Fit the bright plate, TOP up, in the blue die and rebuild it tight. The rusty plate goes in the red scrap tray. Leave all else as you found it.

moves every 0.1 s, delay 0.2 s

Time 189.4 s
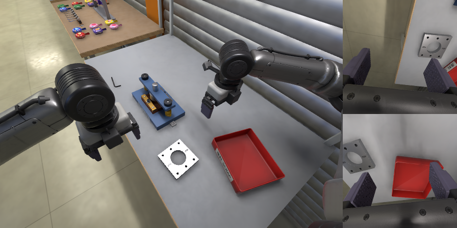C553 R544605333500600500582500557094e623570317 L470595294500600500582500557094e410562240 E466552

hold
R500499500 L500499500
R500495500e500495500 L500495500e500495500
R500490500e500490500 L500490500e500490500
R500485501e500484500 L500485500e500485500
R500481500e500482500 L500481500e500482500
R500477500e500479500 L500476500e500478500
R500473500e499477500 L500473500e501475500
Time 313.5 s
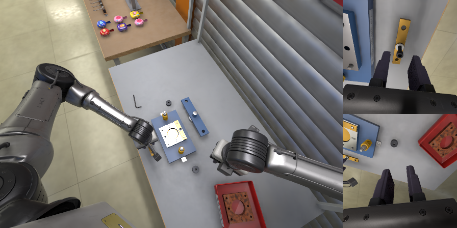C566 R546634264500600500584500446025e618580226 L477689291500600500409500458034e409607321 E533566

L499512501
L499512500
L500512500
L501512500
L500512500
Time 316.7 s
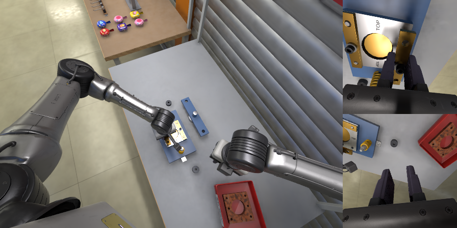C566 R546634264500600500584500446025e618580226 L497684300500600500409500458020e426607326 E533566

L500502500
L500504500
L500505500
L500505500
L500504501
L500505501
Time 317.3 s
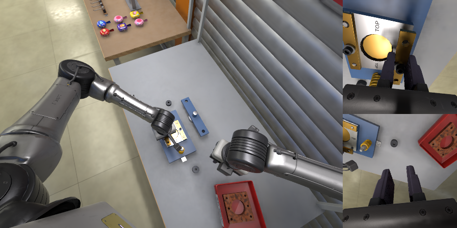C566 R546634264500600500584500446025e618580226 L497686300500600500410500457020e426608325 E533566

L500505500
L500505499
L500504500
L500504500
L500505501
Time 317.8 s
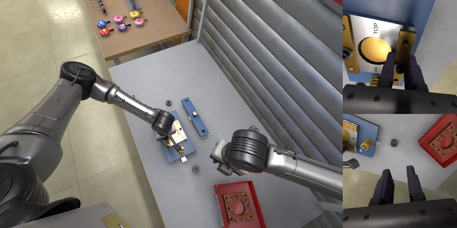C566 R546634264500600500584500446025e618580226 L497689300500600500410500457020e426609325 E533566

L500505500
L500505500
L500504500
L500503500
hold
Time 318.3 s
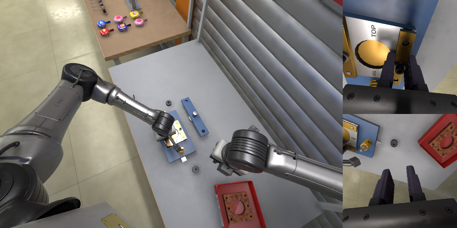C566 R546634264500600500584500446025e618580226 L497692301500600500410500457020e427611324 E533566

hold
L500501500500500500510
L500501500500500500507
hold
L500500500
L500496500
L500490500
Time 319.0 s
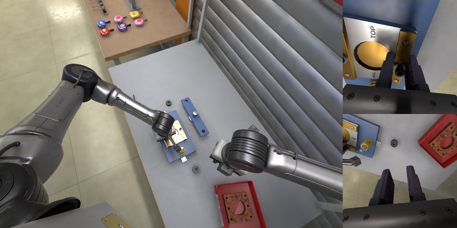C566 R546634264500600500584500446025e618580226 L497692301500600500410500457026e427611324 E533566

L500487500
L501488500500500500491
L501493500
L500497499
L498499491e502500500
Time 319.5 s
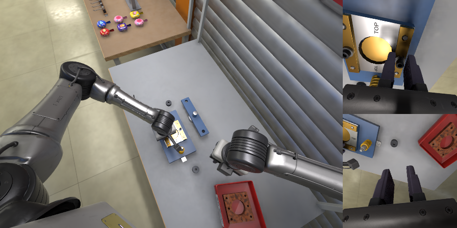C566 R546634264500600500584500446025e618580226 L497688300500600500410500457018e426609325 E533566

L499500485e504501500
L508501491
L513501500
L508501510
L500500517
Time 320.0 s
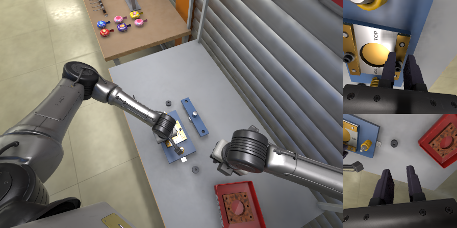C566 R546634264500600500584500446025e618580226 L499688297500600500410500457018e428609325 E533566

L497499522
L496499522
L491498513
L488498501
L492499490
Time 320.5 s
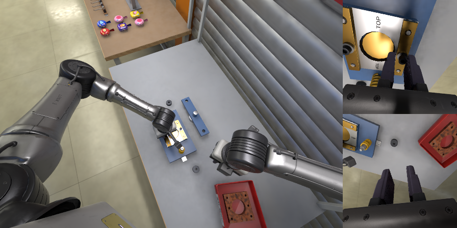C566 R546635264500600500584500446025e619580226 L497688303499600499410499457019e427608326 E533566

L500501483
L504502479
L505502479
L509502488499500501500
L513502499
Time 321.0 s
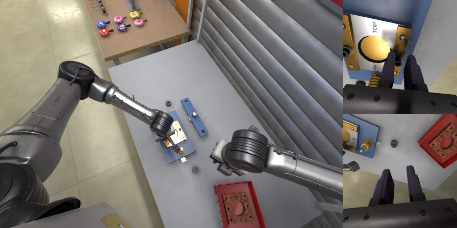C566 R547634264500600500584500446025e618580226 L497687299501600501410501457019e425609325 E533566

L509501511
L500499518
L497499523
L496499522
L491498512
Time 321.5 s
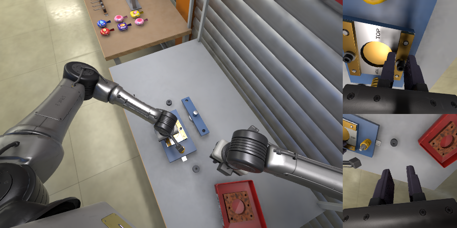C566 R546635264500600500584500446025e619580226 L498688300499600499410499457019e429610325 E533566

L488498501
L492500490
L500502483
L504502478
L505502478e512505500
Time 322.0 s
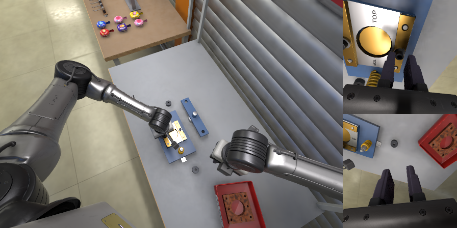C566 R547634264500600501584500446025e618580226 L495688302501600501410501457019e423608324 E533566

L509502488e515503501
L513501500e515501502
L508500511e506498502
L500500517e496494502
L497499523
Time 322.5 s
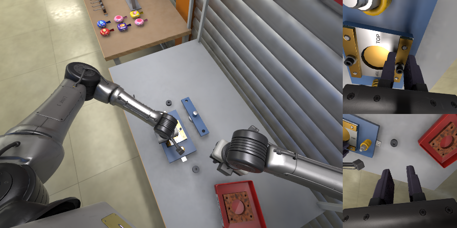C566 R546634264500600500584500446025e618580226 L500688297500600500410500457019e430610325 E533566

L496499522
L491499513
L488499501
L492499490
L500501483
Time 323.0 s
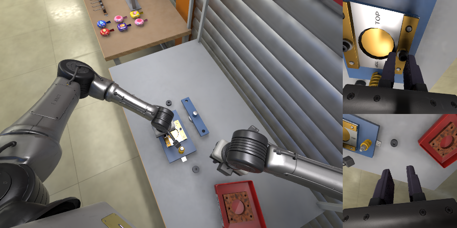C566 R547634264500600500584500446025e618580226 L495688304500600500410500457018e425608325 E533566

L503501478
L505502479
L509502488
L513502499
L509500511
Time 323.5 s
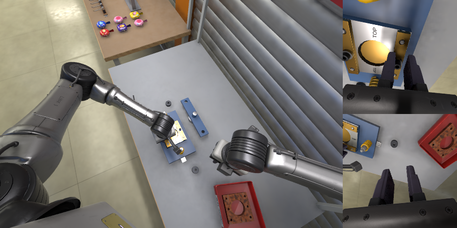C566 R547634264500600500584500446025e618580226 L498688297501600501410501457019e426610324 E533566

L500499517
L497499523
L496499522
L491499512
L488498501
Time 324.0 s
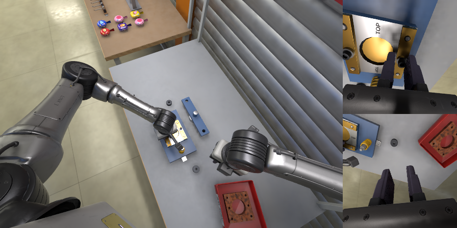C566 R546635264500600500584500446025e619580226 L498689301499600499410499457019e428609325 E533566

L492499490
L500501483
L504502478
L505502479
L510502488
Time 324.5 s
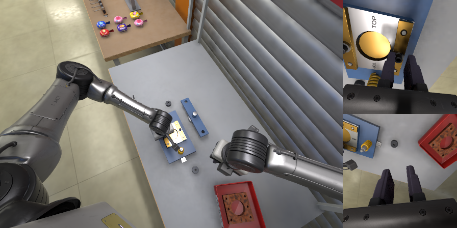C566 R547634264500600501584500446025e618580226 L496688301501600501410501457019e424609324 E533566

L513502498
L509501510
L500500517
L497499523e493490504
L496499522
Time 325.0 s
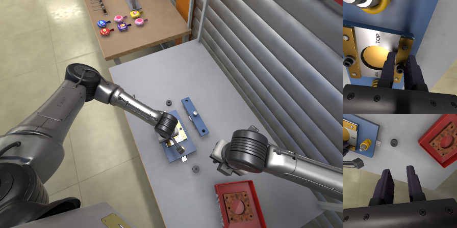C566 R546635264500600500584500446025e619580226 L499689298499600499410499457019e430611325 E533566

L491498513
L488498501
L492499490
L500501483
L503502478
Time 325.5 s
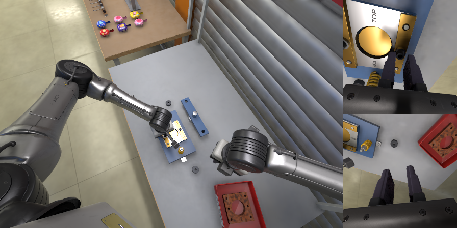C566 R547634264500600500584500446025e618580226 L495688304500600500410500457018e424608325 E533566

L504502478
L501502483
hold
hold
hold
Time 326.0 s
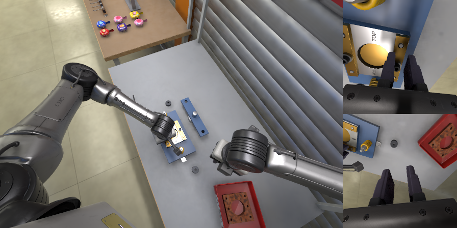C566 R547634264500600500584500446025e618580226 L498688297501600501410501457019e427610324 E533566

L504502500
L511502504
L507501510
L497500513
L494499512
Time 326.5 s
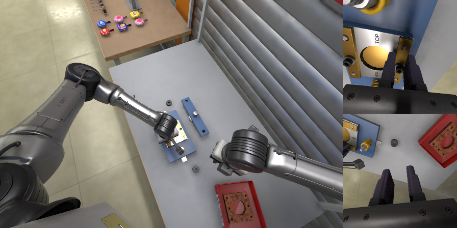C566 R546634264500600500584500446025e618580226 L500689297499600500410499457019e430611325 E533566

L494499508
hold
hold
hold
hold
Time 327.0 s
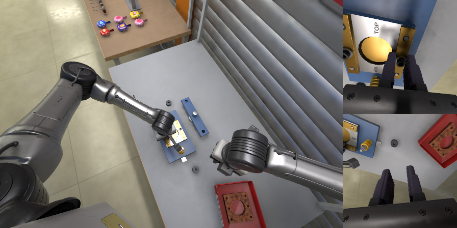C566 R546634264500600500584500446025e618580226 L497689301500600500410500457018e427609325 E533566

L500492500
L499484500
L496478505
L491479511500501500512
L483488522500502500500
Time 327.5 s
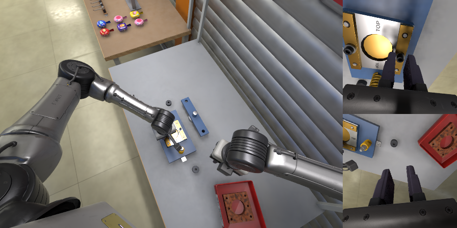C566 R547634264500600500584500446025e618580226 L497685301500600500410500457018e426608325 E533566

L475501532500503500500
L468509541500503500500e470485497
L464513546500504500500
L462514549500504500500
L462514549500504500500
